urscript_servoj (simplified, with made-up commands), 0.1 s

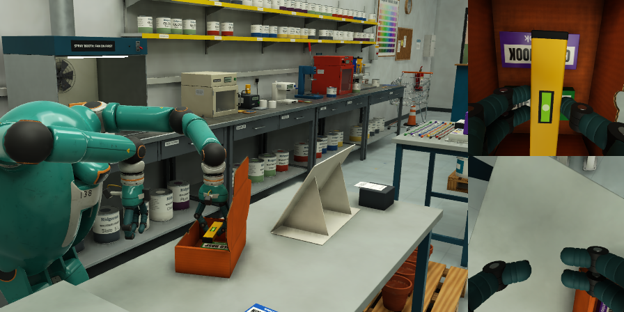R joints 99 72 -86 127 94 -77 -20, 371 -194 937, 1 -2 -100, -10 99 -2, 26, tips 0 -22 130, 12 21 131, -12 21 131. L joints 102 28 -87 68 97 -79 59, 538 10 892, -1 1 -100, -100 2 1, 25, tips 0 21 146, 12 -21 146, -12 -21 146. Torso joints 467. Base. Camera 875 -1306 1438, -20 95 -23, 98 21 1
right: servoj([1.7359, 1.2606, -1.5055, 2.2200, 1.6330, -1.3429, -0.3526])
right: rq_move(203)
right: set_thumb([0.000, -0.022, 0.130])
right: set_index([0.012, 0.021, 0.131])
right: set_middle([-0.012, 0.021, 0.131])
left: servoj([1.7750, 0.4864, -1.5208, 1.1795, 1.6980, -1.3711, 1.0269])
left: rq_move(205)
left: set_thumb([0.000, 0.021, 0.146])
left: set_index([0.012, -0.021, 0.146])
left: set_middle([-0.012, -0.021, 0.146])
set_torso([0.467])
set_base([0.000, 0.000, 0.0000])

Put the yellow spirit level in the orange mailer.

right: servoj([1.7347, 1.2606, -1.5060, 2.2193, 1.6329, -1.3420, -0.3536])
right: set_thumb([0.000, -0.022, 0.129])
left: servoj([1.7205, 0.4577, -1.5345, 1.1508, 1.6564, -1.3252, 1.0210])
left: rq_move(234)
left: set_thumb([0.000, 0.007, 0.140])
left: set_index([0.012, -0.010, 0.143])
left: set_middle([-0.012, -0.010, 0.143])
set_base([0.000, 0.000, 0.0001])
